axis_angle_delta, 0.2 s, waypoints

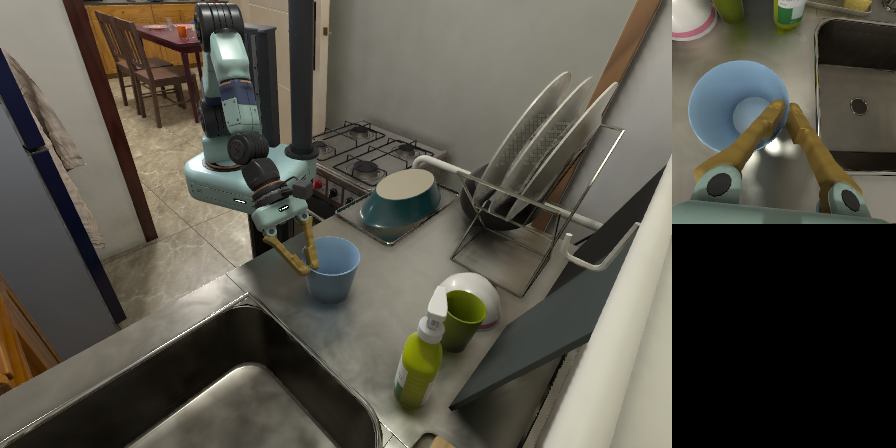R 295 310 79, 32 63 -71, 84 -54 -10, 1. Camera 698 486 493, -77 -25 -59, -34 94 5

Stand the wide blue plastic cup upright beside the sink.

position: 0.0 0.0 -0.1; rotation: -0.57 -0.77 0.28 0.3; gripper: 1.3
